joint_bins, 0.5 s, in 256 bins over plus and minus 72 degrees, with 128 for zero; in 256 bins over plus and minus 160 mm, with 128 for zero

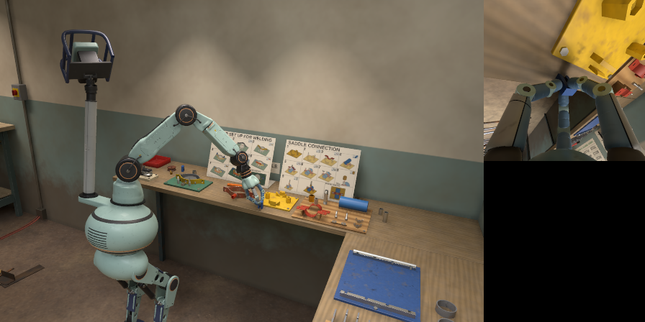R joints 53 36 95 -24 21 56, 304 -547 887, 3 -47 -88, 4 -88 47, 13, tips 0 -13 145, 14 6 146, -14 6 146. Torso joints 239. Base. Camera -1265 -1181 1685, 86 40 -32, 43 -90 3

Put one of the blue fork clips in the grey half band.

129 121 126 137 136 118 0 128 128 128 128 128 128 128 128 128 128 128 128 128
